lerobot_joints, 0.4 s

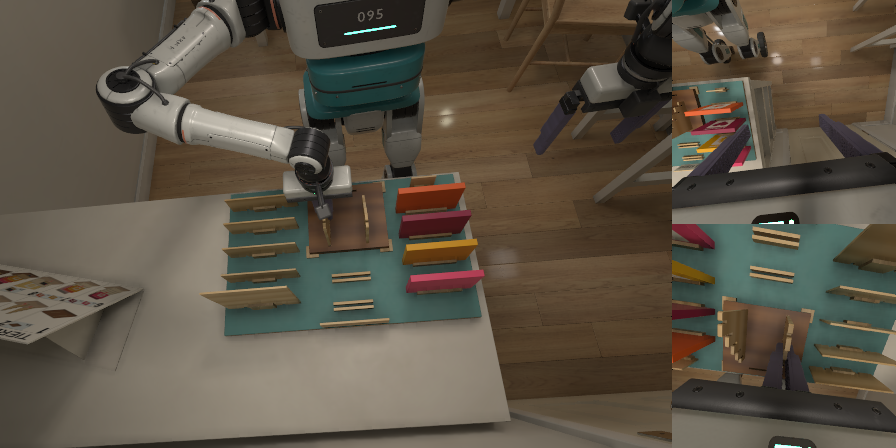R joints 104 38 -107 112 -83 79 -104, 410 -142 99, 0 0 -100, -6 -100 0, 6. L joints 142 58 -124 100 -63 97 -144, 419 336 280, 0 0 -100, 0 100 0, 128. Torso joints 376. Base. Camera 761 -97 888, -38 -3 -93, 12 99 -8
{"right_j1.pos": 103.6, "right_j2.pos": 37.8, "right_j3.pos": -106.6, "right_j4.pos": 112.3, "right_j5.pos": -83.1, "right_j6.pos": 78.5, "right_j7.pos": -104.5, "right_grip.pos": 4, "left_j1.pos": 141.5, "left_j2.pos": 58.3, "left_j3.pos": -124.0, "left_j4.pos": 100.5, "left_j5.pos": -63.5, "left_j6.pos": 97.2, "left_j7.pos": -143.9, "left_grip.pos": 100, "t1.pos": 375.8, "forward.pos": 0.0, "left.pos": 0.0, "turn_left.pos": 0.0}

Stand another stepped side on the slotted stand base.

{"right_j1.pos": 102.7, "right_j2.pos": 37.8, "right_j3.pos": -107.1, "right_j4.pos": 112.4, "right_j5.pos": -84.1, "right_j6.pos": 77.8, "right_j7.pos": -104.3, "right_grip.pos": 0, "left_j1.pos": 141.5, "left_j2.pos": 58.2, "left_j3.pos": -124.0, "left_j4.pos": 100.4, "left_j5.pos": -63.5, "left_j6.pos": 97.2, "left_j7.pos": -143.9, "left_grip.pos": 100, "t1.pos": 375.8, "forward.pos": -0.1, "left.pos": 0.0, "turn_left.pos": 0.0}
